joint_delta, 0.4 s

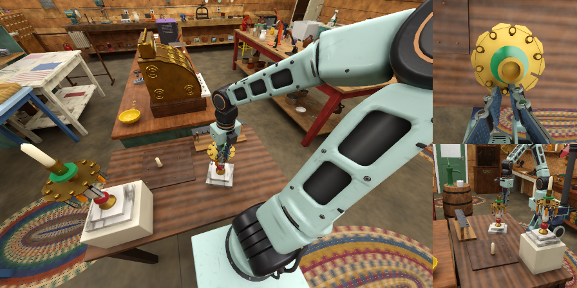R joints 83 26 92 132 -33 54 13, 355 -18 1026, 1 0 -100, 28 -96 0, 17. Torso joints 388. Base. Camera -4 114 1523, 65 -18 -74, -27 -96 0

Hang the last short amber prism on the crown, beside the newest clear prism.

R527498532491512519492509
